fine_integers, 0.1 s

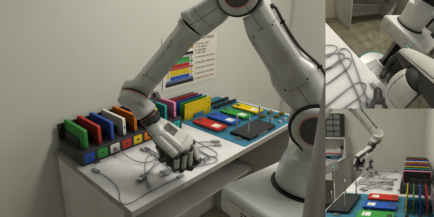R 412 159 40, 16 -12 -98, -86 -51 -8, 15, tips 24 41 155, 24 93 156, 9 62 105, -14 57 94, -30 56 84. Base. Camera -317 684 572, 79 -51 -34, -55 -84 -2
41211,15908,4001,26864,-15494,3107,1516,2437,4084,15468,2444,9287,15645,886,6172,10538,-1384,5705,9363,-3001,5557,8440,0,0,0

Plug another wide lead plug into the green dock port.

41704,16385,4602,28681,-12391,3983,1508,2458,4047,15414,2442,9257,15630,868,6217,10526,-1423,5700,9344,-2994,5578,8441,3,0,2
